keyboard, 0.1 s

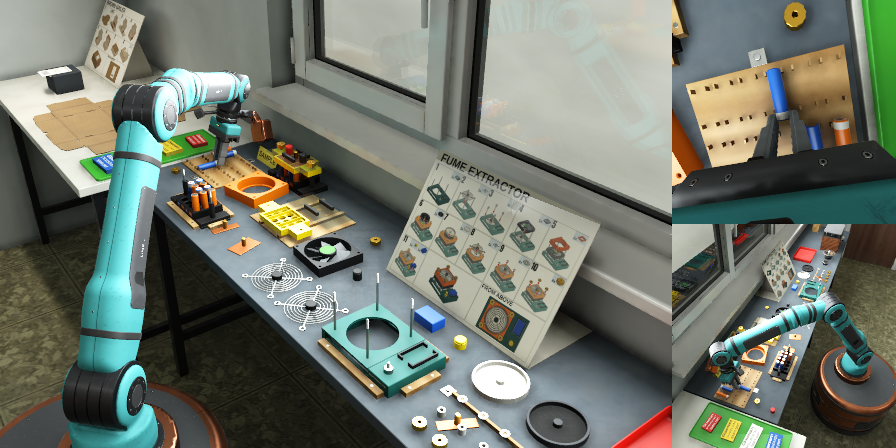R -369 870 1929, -25 95 -18, -58 0 82, 17. Base. Camera 894, -1 49 87, 100 2 0

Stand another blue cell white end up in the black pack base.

> a1 r7 s2 x17
